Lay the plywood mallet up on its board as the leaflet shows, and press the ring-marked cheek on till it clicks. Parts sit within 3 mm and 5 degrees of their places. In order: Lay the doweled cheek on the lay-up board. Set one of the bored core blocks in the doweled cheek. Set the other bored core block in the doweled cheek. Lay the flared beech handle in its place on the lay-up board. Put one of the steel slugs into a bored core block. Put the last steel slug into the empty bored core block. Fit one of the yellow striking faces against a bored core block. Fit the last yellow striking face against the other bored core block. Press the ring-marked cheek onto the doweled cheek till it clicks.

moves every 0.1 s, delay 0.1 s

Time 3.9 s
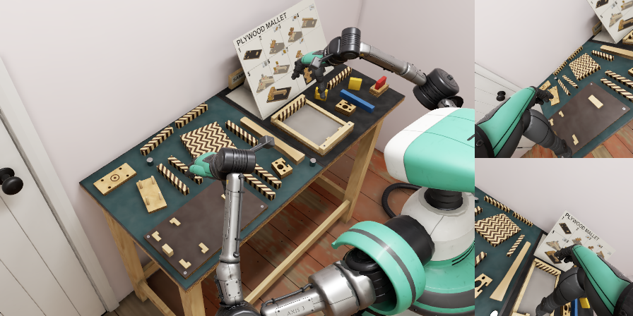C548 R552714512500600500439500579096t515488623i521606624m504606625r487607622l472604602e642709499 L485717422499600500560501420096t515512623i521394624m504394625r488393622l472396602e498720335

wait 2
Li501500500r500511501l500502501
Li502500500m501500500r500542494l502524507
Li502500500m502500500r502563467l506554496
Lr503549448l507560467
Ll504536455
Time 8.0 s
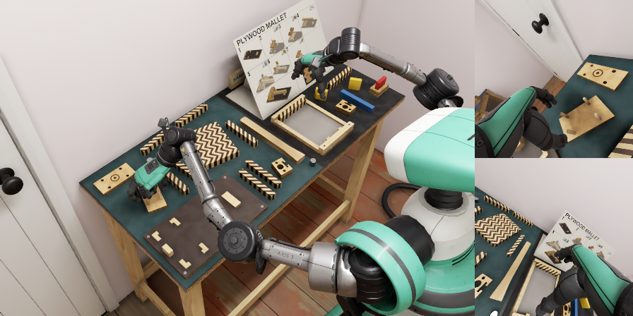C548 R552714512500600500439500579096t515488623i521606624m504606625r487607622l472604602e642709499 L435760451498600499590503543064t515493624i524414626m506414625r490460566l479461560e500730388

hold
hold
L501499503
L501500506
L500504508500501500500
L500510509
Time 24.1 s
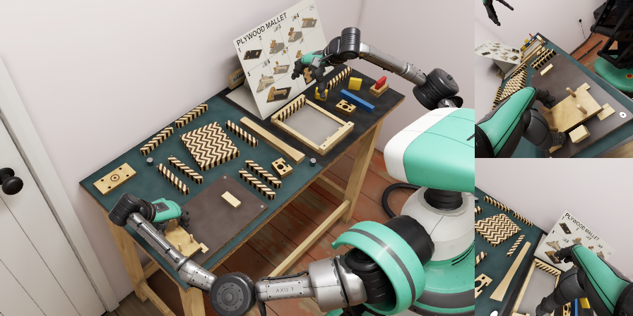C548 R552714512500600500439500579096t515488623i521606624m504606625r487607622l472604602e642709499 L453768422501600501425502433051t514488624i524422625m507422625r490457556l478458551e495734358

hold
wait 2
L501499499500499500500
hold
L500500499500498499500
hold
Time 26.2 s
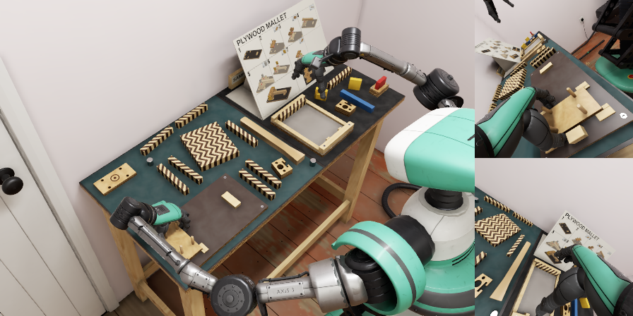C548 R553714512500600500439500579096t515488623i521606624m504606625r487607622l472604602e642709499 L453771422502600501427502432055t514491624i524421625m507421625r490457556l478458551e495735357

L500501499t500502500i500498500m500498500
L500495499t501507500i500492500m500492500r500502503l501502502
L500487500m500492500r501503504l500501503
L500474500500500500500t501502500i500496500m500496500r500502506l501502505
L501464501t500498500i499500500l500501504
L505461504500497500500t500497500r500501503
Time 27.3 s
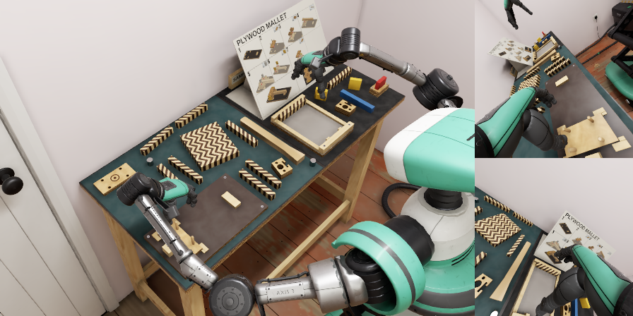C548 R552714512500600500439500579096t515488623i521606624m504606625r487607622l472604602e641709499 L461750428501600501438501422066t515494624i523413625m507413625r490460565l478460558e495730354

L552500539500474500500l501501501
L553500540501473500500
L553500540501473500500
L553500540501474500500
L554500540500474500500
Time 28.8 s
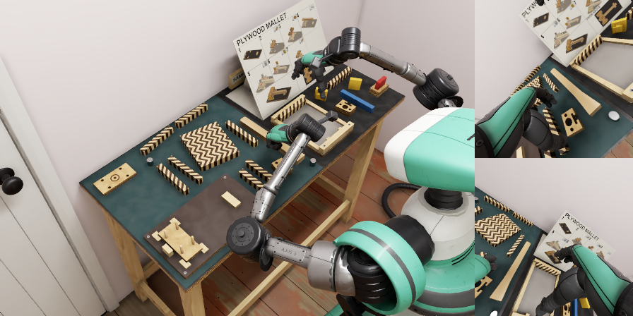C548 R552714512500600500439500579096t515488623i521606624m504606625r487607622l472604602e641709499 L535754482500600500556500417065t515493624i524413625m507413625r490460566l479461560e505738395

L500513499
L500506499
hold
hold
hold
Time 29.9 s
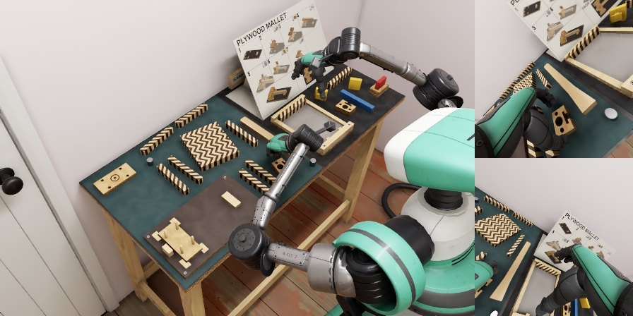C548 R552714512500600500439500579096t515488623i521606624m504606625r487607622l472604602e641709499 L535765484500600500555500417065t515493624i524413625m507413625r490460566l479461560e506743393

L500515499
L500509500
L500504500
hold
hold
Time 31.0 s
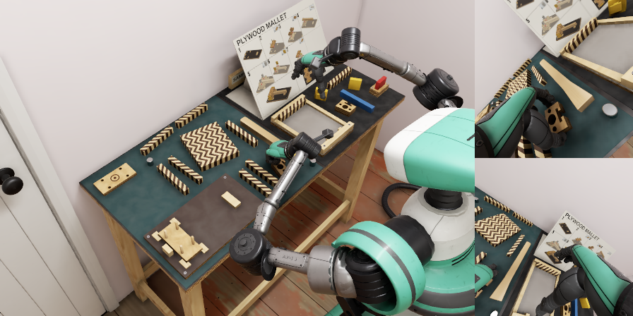C548 R552714512500600500439500579096t515488623i521606624m504606625r487607622l472604602e641709499 L535772484500600500555500417056t515489624i524418625m506418625r490460566l479461560e507746391

Lt500494500i500502500m500502499l500500499
Lt501480498i499508499m500507498r500499498l500500498
Lt502469494i499514498m500512497r500500497l501500497
L500497500t503468493i499516498m500515497r500500497
L500491500t503468492i499518497m499517496r500500497l501499497
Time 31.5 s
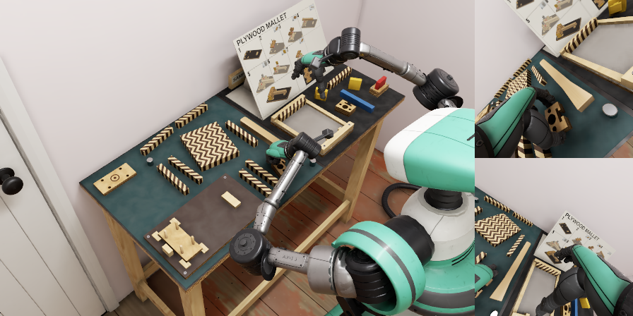C548 R552714512500600500439500579096t515488623i521606624m504606625r487607622l472604602e641709499 L535772484500600500555500417052t515486624i524419625m506419625r490460564l479461557e507746391

L500481500m499517496r500500497
L501469500r500500497l500500498e497485508
L499462499500499500500r500500497l500500498
L495460496500497500500
L487466490500492500500r500499497l500499498
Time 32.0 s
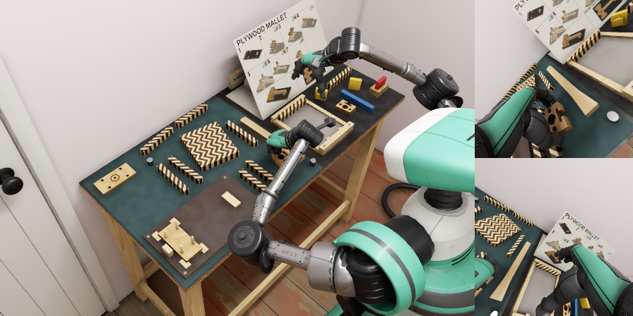C548 R552714512500600500439500579096t515488623i521606624m504606625r487607622l472604602e641709499 L534758483500600500556500417052t515486624i524419625m506419625r490460559l479460554e506741394

L477477483499486500500
L465488475499480500500
L455495468500474500500r500499499l500499499e486491475
L450499463500470501500e481479467
L448499461500469501500e480469464
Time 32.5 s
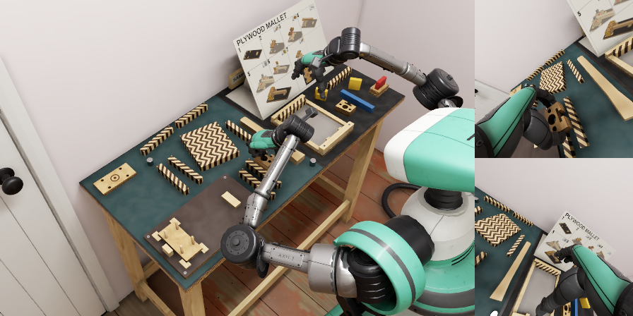C548 R552714512500600500439500579096t515488623i521606624m504606625r487607622l472604602e641709499 L517750471500600500581500441052t515486624i524419625m506419625r490459557l478459552e501736389

L447499461500469500500r499499499l500499499e483466464
L447499462500469500500e488469467
L448499462500469500500e493474471
L448499462499469500500e496484475
L448499461499469500500e498487479
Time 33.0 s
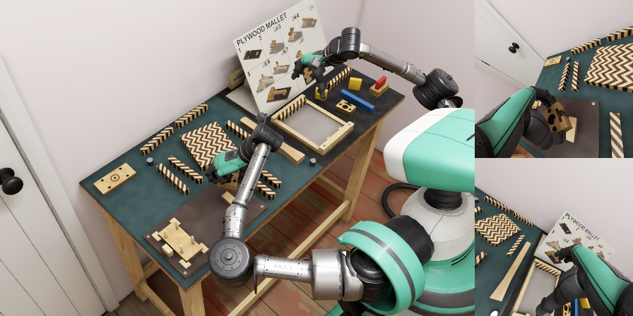C548 R552714512500600500439500579096t515488623i521606624m504606625r487607622l472604602e641709499 L489750451500600501600500495052t515486624i524419625m506419625r490458556l478458551e493720370

L449500461499469501500e499491482
L449499462500469501500e499493485
L449499463500469501500e500490488
L453499465500472501500e500488492
L460498470500476501500e501488494
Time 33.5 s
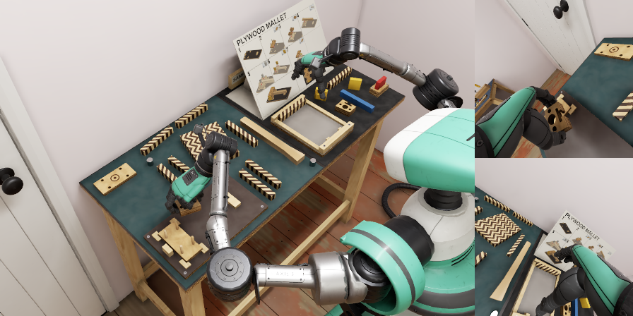C548 R552714512500600500439500579096t515488623i521606624m504606625r487607622l472604602e641709499 L461750432500600501587500550052t515486624i524419625m506419625r490458556l478458551e493715361

L471503477499482500500e500495500
L482504487500489500500e500498501
L492508494500495501500
L497506498
L500505499
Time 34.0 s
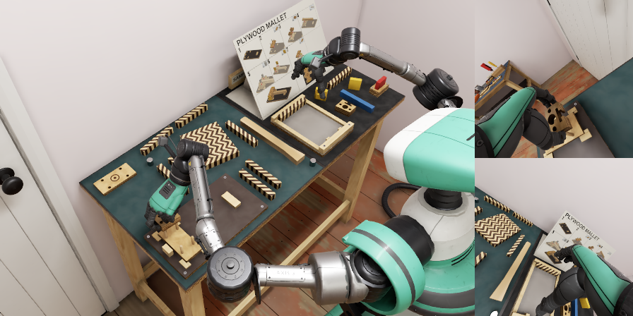C548 R552714512500600500439500579096t515488623i521606624m504606625r487607622l472604602e641709499 L450752423500600501572500569052t515486624i524419625m506419625r490458556l478458551e493712359

hold
hold
hold
L502500502
L503501503
L503504504499500499500
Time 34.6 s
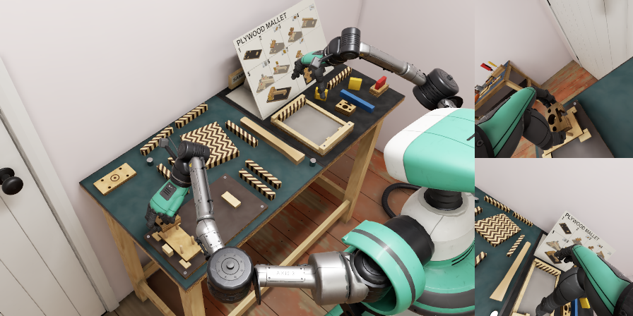C548 R552714512500600500439500579096t515488623i521606624m504606625r487607622l472604602e641709499 L450753424500600501572500569052t515486624i524420625m506419625r490458556l478458551e493713359

L502507503
L501507502
L500506500
L500506500
L501508499
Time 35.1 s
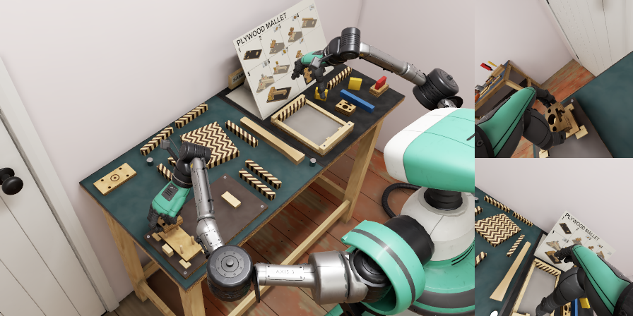C548 R552714512500600500439500579096t515488623i521606624m504606625r487607622l472604602e641709499 L451757425501600500572500569052t515486624i524419625m506419625r490458556l478458551e493714361

L501510500500501500500
L500512500
L500513500
L500513499
L500511499
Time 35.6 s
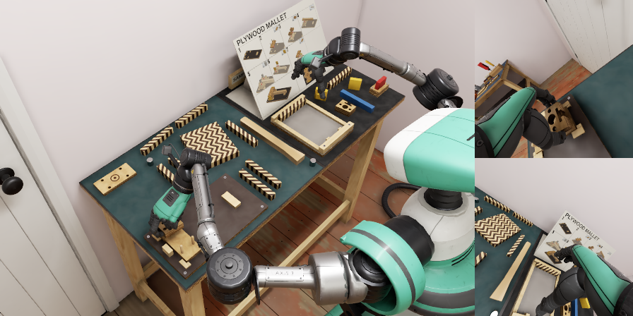C548 R552714512500600500439500579096t515488623i521606624m504606625r487607622l472604602e641709499 L451763425501600500573500568052t515486624i524419625m506419625r490458556l478458551e493716360

L500509500
L500505501
L500503500
hold
hold
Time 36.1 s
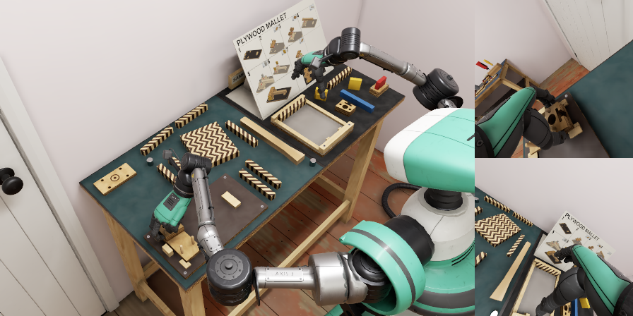C548 R552714512500600500439500579096t515488623i521606624m504606625r487607622l472604602e641709499 L451767425501600500573500568052t515486624i524419625m506419625r490458556l478458551e493717360

hold
R506500502 L501501500t501483498i499509500m500508499
R514500506 Lt501500500i500501500m500501500
R526499511 Lt500501500i500499500m500499500
R538499516 Lt500501500i500499500m500499500
R549500521 Lt500501500i500498500m500498500
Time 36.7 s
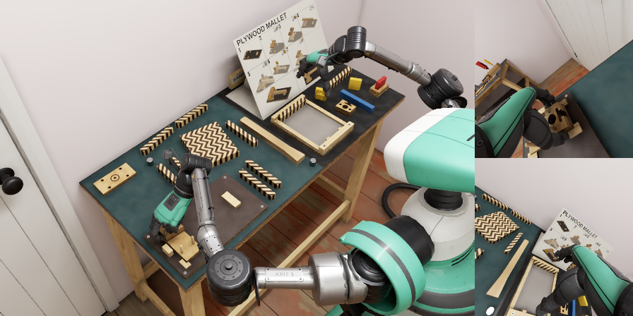C548 R558714515500600500439500579096t515488623i521606624m504606625r487607622l472604602e647710500 L451767425501600500573500568055t515488624i524418625m506418625r490458556l478458551e493718360

R556500524 L500499500t500502500i500498500m500498500
R559499525 L500493500t500507500i500494500m500493500r500500503l500502503
R560499525 L500485500t500505500i500495500m500495500r500501504l500501503
R559499525 L500474500i499499500m500499500r500502507l501503504
R558499525500501500500 L502466501t500499500l501501505e500486502
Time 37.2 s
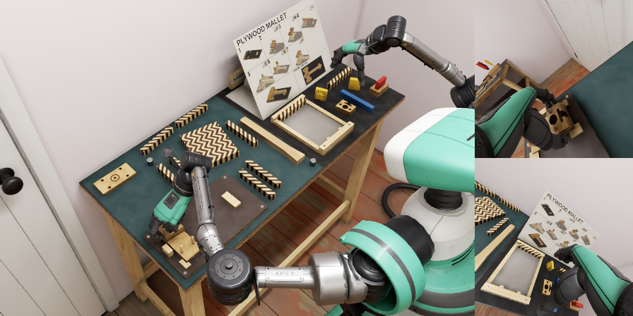C548 R587714527500600500439500579096t515488623i521606624m504606625r487607622l472604602e673713498 L451764425501600500573500568067t515494624i524412626m506412626r490458559l478459553e493717360

R552499522 L508467505500502500500t500499500r500500504l500500503
R544500519 L515474511500506500500r500500502l500500503e501486502
R531500513 L526485519500510500500r500500502e501489504
R519500508 L537493527500514500500e501491508
R508500504 L546499533500517500500l501500501e502486512
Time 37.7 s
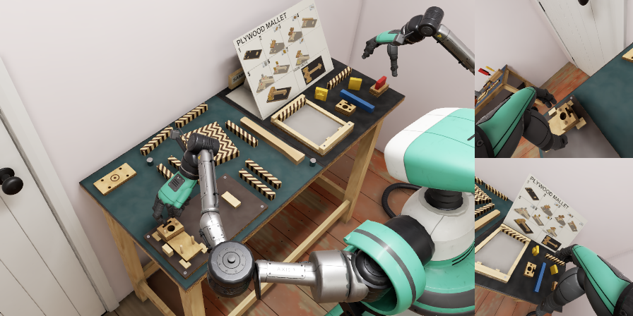C548 R612714538500600500440500580096t515488623i521606624m504606625r487607622l472604602e692714490 L458750429500600500578500562065t515493624i523413625m506413626r490460565l478461558e493710362

L551499536500519500500e503479516
L553499537500520500500e506471521
L553500536500520499500e507477524
L553497537501520499500e508484527
L553501536500520499500e507495529
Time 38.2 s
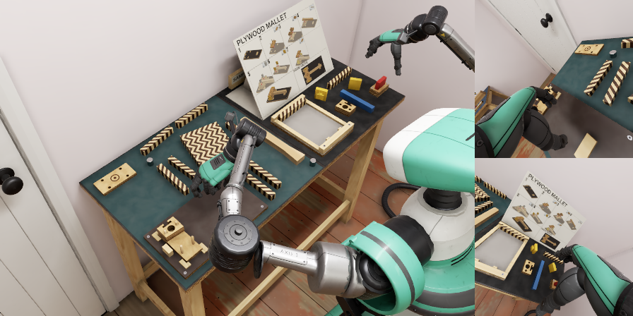C548 R614714539500600500440500580096t515488623i521606624m504606625r487607622l472604602e693714490 L484749448499600500595501532065t515493624i523413625m506413626r490460566l479461559e495699371

L553499537500520500500e509496532
L553501537500520499500e512495534
L553500538500520499500e514497535
L553499537501520499500e516495533
L553500536501520500500
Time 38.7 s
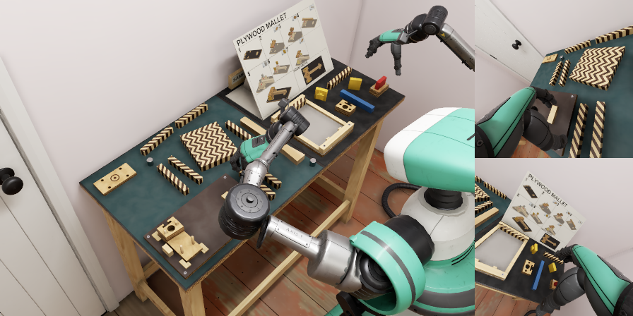C548 R614714539500600500440500580096t515488623i521606624m504606625r487607622l472604602e693714489 L513750467500600499600500495065t515493624i523413625m506413626r490460566l479461559e501696389

L553499537501520500500
L553500537500520500500
L553499537501520500500e525500532
L552499537501520499500e528497530
L551499536501519499500e528504529
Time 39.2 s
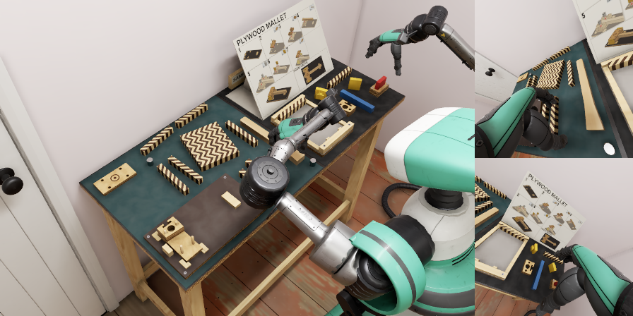C548 R614714539500600500440500580096t515488623i521606624m504606625r487607622l472604602e693714489 L542750486499600499591500459065t515493624i523413625m506413626r490460566l479461559e514696408

L547499532501518500500
L539500527501515500500
L527499519501510500500
L516499512501506500500
L506499505501503500500
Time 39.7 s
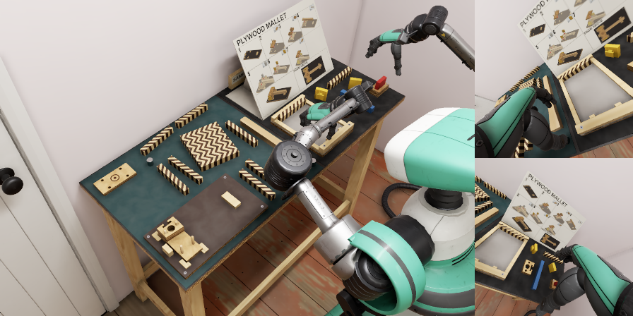C548 R614714539500600500440500580096t515488623i521606624m504606625r487607622l472604602e693714490 L565750501500600500575500434065t515493624i523413625m506413626r490460566l479461559e527698420

L501499501
hold
L500500500
B500499500
B502493500
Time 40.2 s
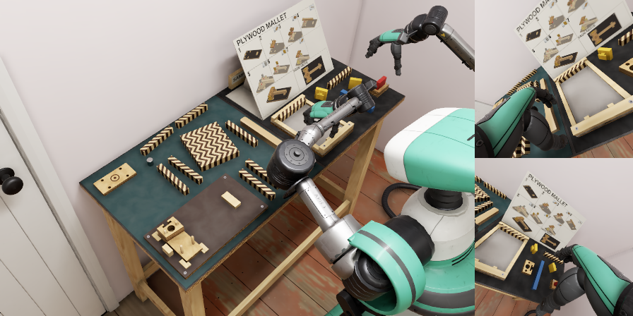C548 R614714539500600500440500580096t515488623i521606624m504606625r487607622l472604602e693714489 L567750503500600500574501432065t515493624i523413625m506413626r490460566l479461559e529698421

B507483500
B512470500
L502502504499500500500 B515459499
B518450499
L502500502 B521444499
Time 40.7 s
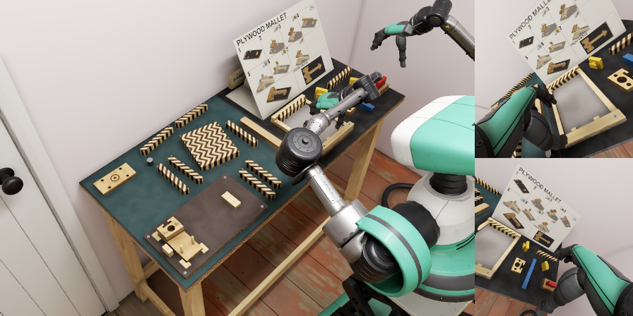C548 R622714551500600500440500580096t515488623i521606624m504606625r487607622l472604602e700714500 L575750515500600500574500432065t515493624i523413625m506413626r490460566l479461559e535698431

B522440500
B522440500
B521443500
B519449499
B516456499
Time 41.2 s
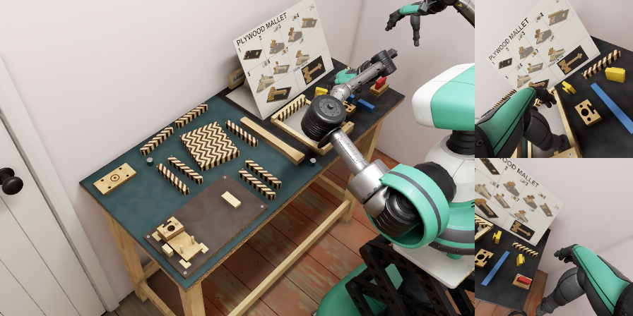C548 R641715580500600500440500580096t515488623i521606624m504606625r487607622l472604602e718714527 L593750544500600500574500432065t515493624i523413625m506413626r490460566l479461559e553698459

B513466500
B509478500
B504490500
hold
hold
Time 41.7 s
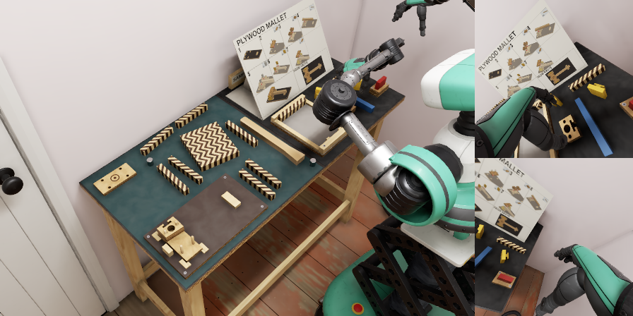C548 R649715592500600500440500580096t515488623i521606624m504606625r487607622l472604602e727714542 L601750556500600500573500432065t515493624i523413625m506413626r490460566l479461559e562698474

hold
hold
hold
hold
hold
